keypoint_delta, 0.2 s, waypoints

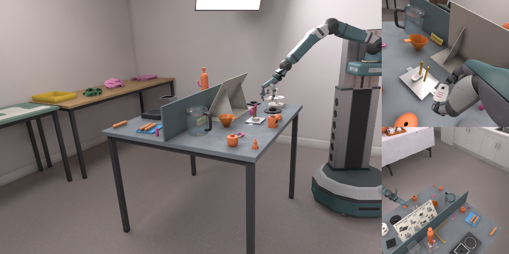R 469 406 1736, -5 95 -32, -95 6 31, 26, tips 15 18 124, 15 73 125, 7 45 63. Base. Camera 536, -2 31 95, 100 7 0

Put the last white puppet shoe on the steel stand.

R458515481417462446451458450t501519496i502481496m500500500
